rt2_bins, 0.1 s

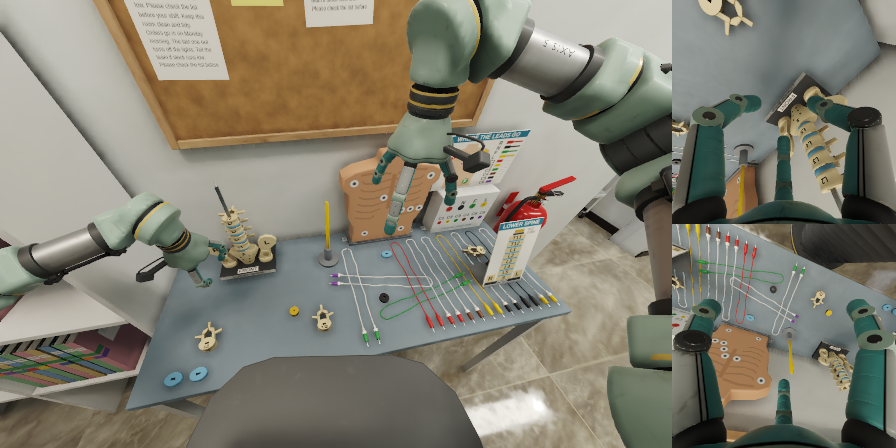R 432 -132 1220, 0 0 -100, 0 100 0, 142, tips 0 -82 147, 71 41 147, -71 41 147. L 469 338 970, 25 5 -97, 20 98 10, 60, tips 0 38 147, 33 -19 147, -33 -20 147. Base. Camera 108 0 1470, 72 -1 -69, -2 -100 0

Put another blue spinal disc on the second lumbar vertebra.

0 128 128 128 128 128 128 0 128 128 128 128 128 128 128 128 128 110 134 117 124 138 136 148 128 128 128 128 128 128 128 128 128 128 128 128
